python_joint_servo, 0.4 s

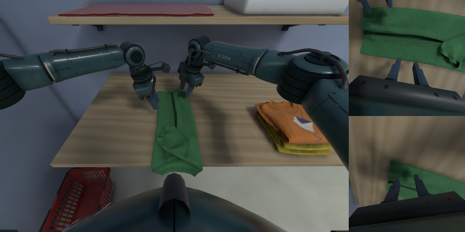R joints 93 11 -97 54 -84 71 -81, 634 -49 841, 20 17 -97, -81 -53 -26, 38. L joints 94 28 -96 82 98 -72 -38, 542 77 845, 9 -24 -97, -100 1 -9, 32. Torso joints 270. Base. Head 0 45. Camera 110 0 1200, 71 0 -71, 0 -100 0
right.servo_j([1.624, 0.200, -1.697, 0.945, -1.470, 1.243, -1.411])
right.gripper.move(0.038)
left.servo_j([1.641, 0.488, -1.673, 1.438, 1.712, -1.264, -0.661])
left.gripper.move(0.032)
torso.move(0.270)
base.move(0.000, 0.000, 0.000)
head.move(0.000, 0.786)

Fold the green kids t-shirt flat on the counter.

right.servo_j([1.606, 0.185, -1.681, 0.898, -1.424, 1.271, -1.204])
right.gripper.move(0.034)
left.servo_j([1.608, 0.402, -1.654, 1.239, 1.722, -1.280, -0.776])
